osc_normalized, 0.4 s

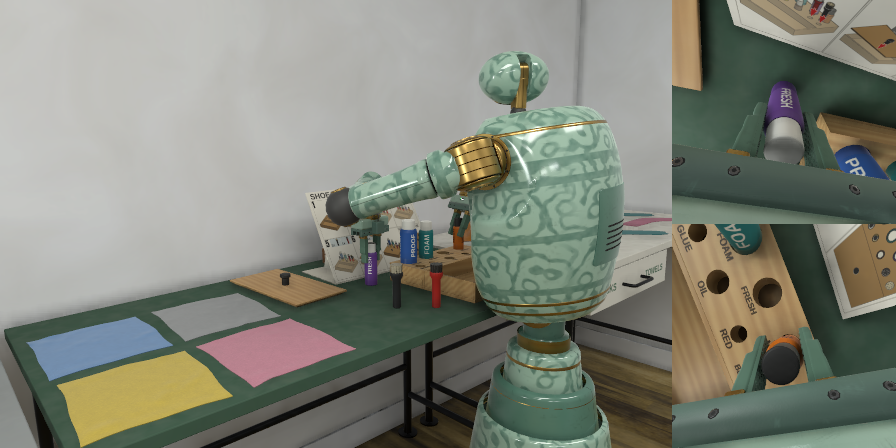R 390 -251 114, 13 40 -91, 95 -31 0, 33. L 489 76 82, 1 0 -100, -13 -99 0, 37. Base. Camera -481 1285 466, 66 -73 -18, -74 -67 -3

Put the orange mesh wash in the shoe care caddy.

[0.000, 0.000, -0.067, 0.000, 0.000, 0.000, 0.48, 0.000, 0.000, 0.000, 0.000, 0.000, 0.000, 0.42, 0.000, 0.000, 0.000]
